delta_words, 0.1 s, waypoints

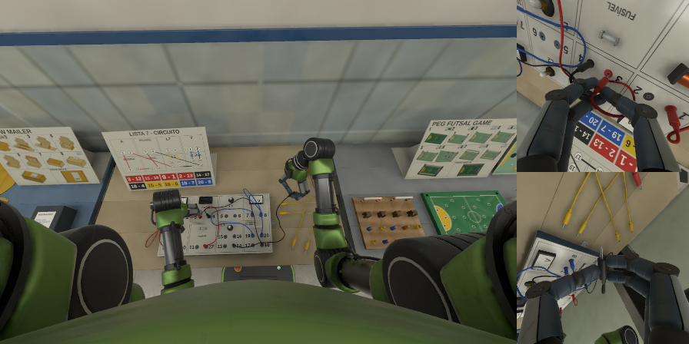R 133 734 285, -3 86 -51, 71 -34 -62, 7, tips 0 -12 128, 12 12 130, -12 11 130. L -269 823 241, 34 91 23, -88 39 -27, 0, tips 0 5 143, 12 -15 149, -12 -1 144. Base. Head 0 62. Camera 905, 0 88 47, 100 0 0

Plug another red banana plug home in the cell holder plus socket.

R right 0 tipaway 1 close 7t500504498i500496498m500495497 L away 1 cw 6t500492496i500519492m500502499 B500499500
